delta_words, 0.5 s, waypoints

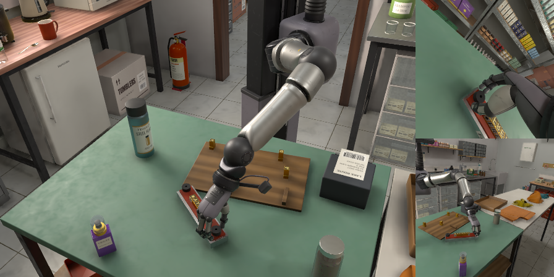R -16 707 584, 1 100 -1, -74 0 -68, 31, tips 12 17 104, 20 61 105, 5 61 106, -8 33 55. Base. Camera 749, -3 59 80, 100 5 0

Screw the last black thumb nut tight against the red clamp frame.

R right 1 away 1 ccw 9 open 1t500500501i501500500m500501500r500500500 B500499500
